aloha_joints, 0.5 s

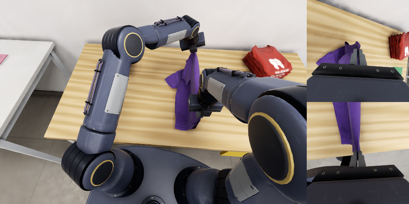R joints -79 35 -65 124 10 47 0, 332 -119 991, 1 -8 -100, 14 -99 8, 3. L joints -18 64 11 52 -32 42 48, 704 -68 1000, 46 -28 -84, 13 -92 37, 4. Torso joints 550. Base. Head 12 60. Camera 39 14 1547, 49 10 -87, 21 -98 0
[-0.315, 1.121, 0.191, 0.913, -0.561, 0.732, 0.845, 0.04, -1.370, 0.611, -1.137, 2.159, 0.180, 0.822, 0.009, 0.03, 0.550, 0.000, 0.000, 0.000, 0.209, 1.046]

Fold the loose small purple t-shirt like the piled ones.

[-0.274, 1.109, 0.206, 0.961, -0.549, 0.696, 0.822, 0.05, -1.393, 0.694, -1.097, 2.157, 0.203, 0.799, 0.061, 0.01, 0.550, 0.000, 0.000, 0.000, 0.208, 1.046]
